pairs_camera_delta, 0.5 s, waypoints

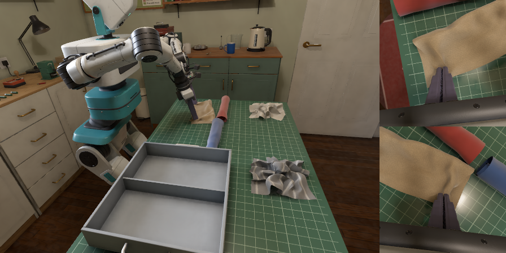R 27 -50 1061, 32 78 54, 25 48 -84, 2. L 29 -144 1229, 32 86 41, -27 49 -83, 2. Base. Camera 508, -5 -86 -50

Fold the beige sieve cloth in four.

R: position x=+2 y=+8 z=-7 rotation rx=-0.2 ry=+0.4 rz=+0.3 grip=+25 | L: position x=+4 y=-7 z=+12 rotation rx=+0.4 ry=+0.3 rz=+0.4 grip=+33 | base forward=+0 left=+0 turn_left=+0.0
